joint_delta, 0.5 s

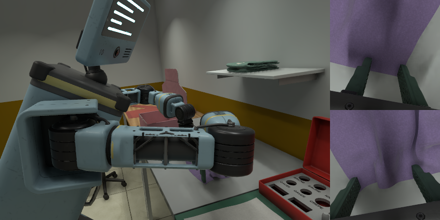R joints 114 25 -96 98 83 -81 -16, 502 -83 13, 0 1 -100, 100 -2 0, 82. L joints 118 34 -101 105 84 -79 -19, 487 138 13, 0 1 -100, -100 1 0, 42. Torso joints 355. Base. Camera 149 -725 466, 26 94 -24, 95 -29 -10

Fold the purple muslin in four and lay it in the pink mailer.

R497506499519497500513515 L499500500499500501499500 B500500500
